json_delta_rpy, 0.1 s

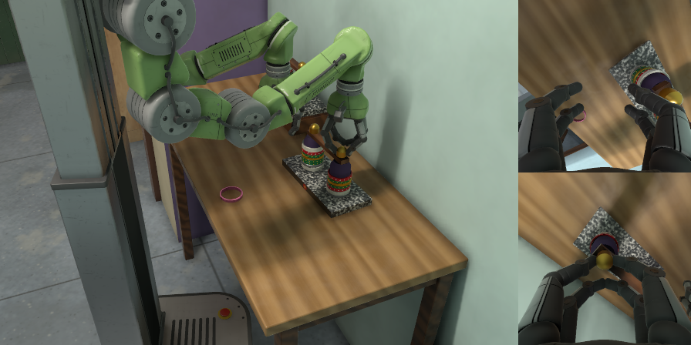R 470 40 947, 0 0 -100, -90 44 0, 17, tips 19 -16 145, 18 17 145, -18 5 141, -18 -4 141. L 320 167 940, 0 0 -100, 95 -30 0, 65, tips 18 41 146, 18 -40 146, -18 -41 147, -18 40 147. Base. Camera 202 -999 1617, 5 82 -58, 100 -7 -2

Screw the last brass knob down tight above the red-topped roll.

{"right": {"position": {"x": 2.4, "y": -2.8, "z": 0.4}, "rotation": {"roll": 0.0, "pitch": 0.0, "yaw": -12.0}, "grip": 0.02}}
